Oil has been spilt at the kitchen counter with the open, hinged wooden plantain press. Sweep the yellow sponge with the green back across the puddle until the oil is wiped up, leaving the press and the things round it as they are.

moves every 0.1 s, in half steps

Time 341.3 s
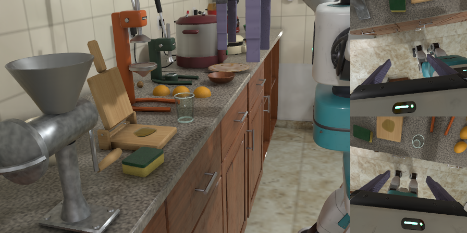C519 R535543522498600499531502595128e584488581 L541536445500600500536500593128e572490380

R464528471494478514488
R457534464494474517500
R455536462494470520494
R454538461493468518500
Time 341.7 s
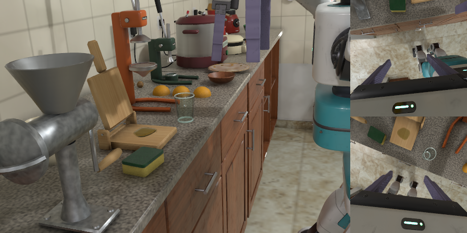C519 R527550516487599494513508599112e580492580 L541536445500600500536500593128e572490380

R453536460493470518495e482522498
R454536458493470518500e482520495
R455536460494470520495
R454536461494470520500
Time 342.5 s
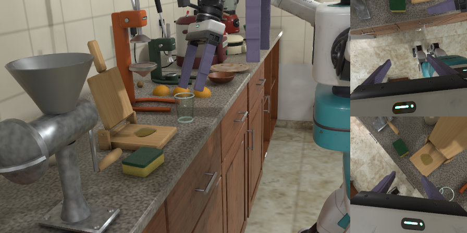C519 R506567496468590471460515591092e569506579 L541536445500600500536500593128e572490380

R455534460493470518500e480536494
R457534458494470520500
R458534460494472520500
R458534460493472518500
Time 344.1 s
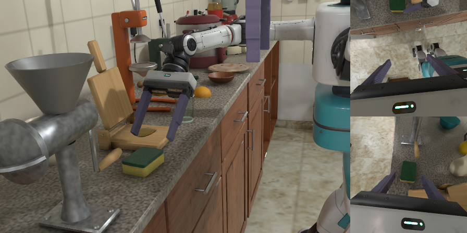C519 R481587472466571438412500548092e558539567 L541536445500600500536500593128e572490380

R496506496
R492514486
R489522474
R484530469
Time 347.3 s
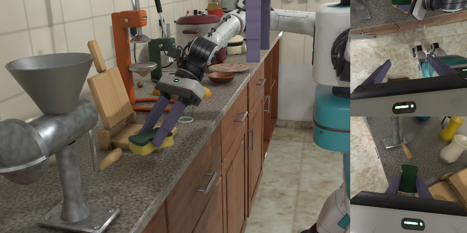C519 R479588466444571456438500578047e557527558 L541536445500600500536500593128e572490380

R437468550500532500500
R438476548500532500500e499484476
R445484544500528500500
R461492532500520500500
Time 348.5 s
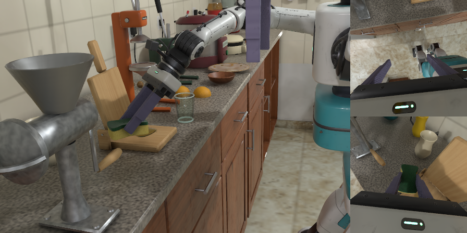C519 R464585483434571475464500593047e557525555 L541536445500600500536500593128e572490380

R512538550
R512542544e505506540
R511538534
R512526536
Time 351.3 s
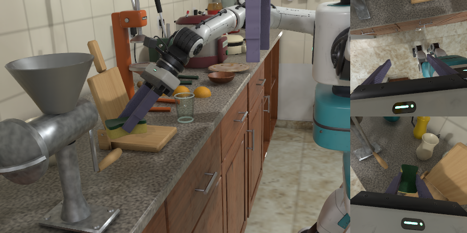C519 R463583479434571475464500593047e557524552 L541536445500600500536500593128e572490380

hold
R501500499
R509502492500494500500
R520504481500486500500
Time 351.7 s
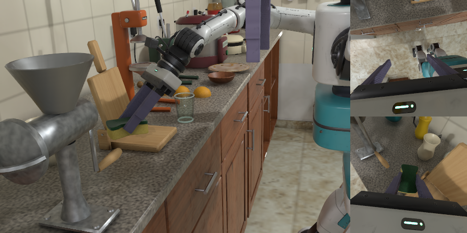C519 R465583478435571473461500592047e557524552 L541536445500600500536500593128e572490380

R540510467500478500500
R557516453500470500500
R566524447500466500500e502506523
R567532446499464499500e498512513
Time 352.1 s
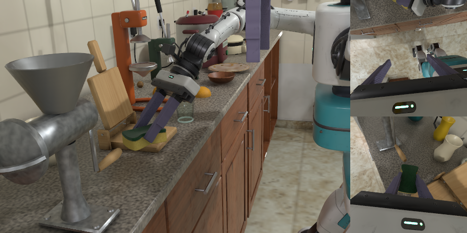C519 R477587468443571458441499581047e557525557 L541536445500600500536500593128e572490380

R556538451499464499500
R537540458500464500500
R510538470500466500500
R489532483500468500500
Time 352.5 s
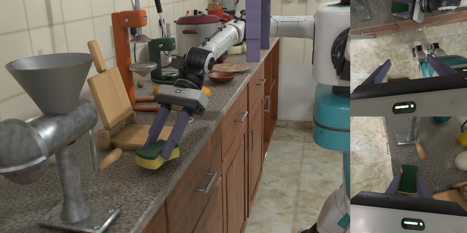C519 R483596460456571445422500563047e556534558 L541536445500600500536500593128e572490380

R475526494500472500500
R467518501500478500500
R467512504500484500500
R473508504499488501500
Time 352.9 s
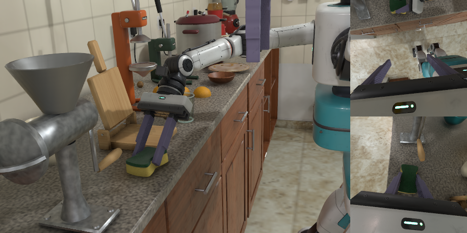C519 R477599460465571438413501550047e556545552 L541536445500600500536500593128e572490380

R483506503
R491504503501500501500
hold
hold
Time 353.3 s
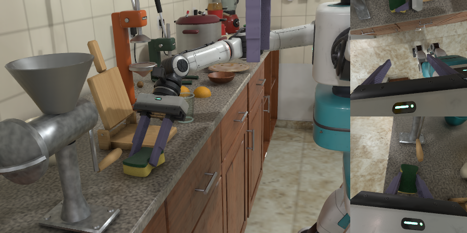C519 R475600460466571438413500548047e556547550 L541536445500600500536500593128e572490380

R499500501501500501540
R499500501500500500540
R500502500500500500540
R500502500500500500540
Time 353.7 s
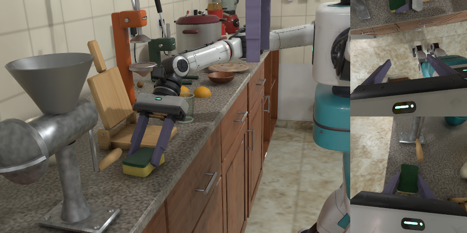C519 R475600460466571438412500548067e556547550 L541536445500600500536500593128e572490380

R500500500500500500533
hold
R500498500
R504490507
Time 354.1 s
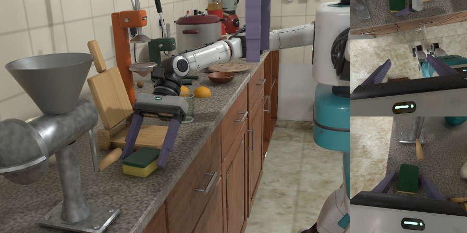C519 R475599460466571438412500548090e556547550 L541536445500600500536500593128e572490380

R510478519
R518466530
R526454536e503462558
R536444526
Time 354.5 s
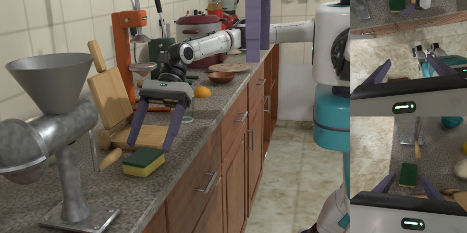C519 R479592466465571438413500549090e556542560 L541536445500600500536500593128e572490380

R545440512
R548442495
R545450487
R537464486
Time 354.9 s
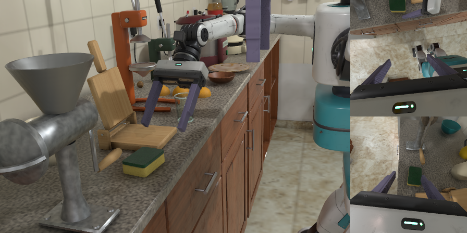C519 R490579466465571438413500549090e558532567 L541536445500600500536500593128e572490380

R524476491
R510488496
hold
hold
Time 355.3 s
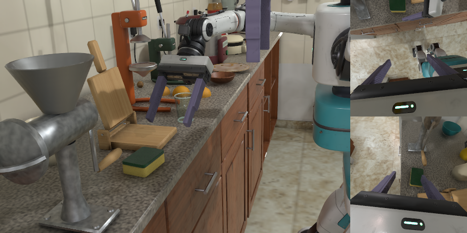C519 R492577465466571438413500549090e559529568 L541536445500600500536500593128e572490380

hold
R501500499
hold
R500500500
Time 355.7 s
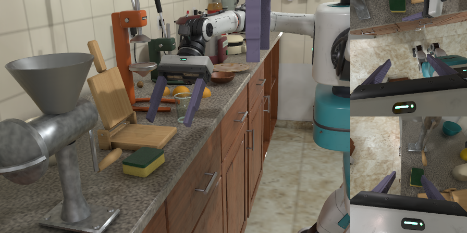C519 R492577465466571438412500548090e559530568 L541536445500600500536500593128e572490380

hold
hold
hold
hold
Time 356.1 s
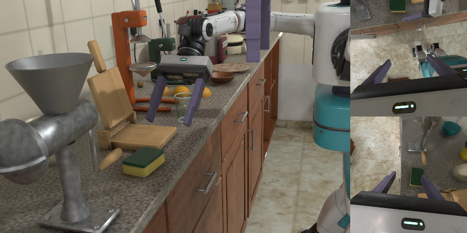C519 R492577465466571438412500548090e559530568 L541536445500600500536500593128e572490380

hold
hold
hold
hold
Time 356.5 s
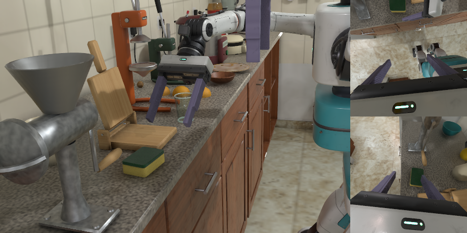C519 R492577465466571438412500548090e559530568 L541536445500600500536500593128e572490380

done
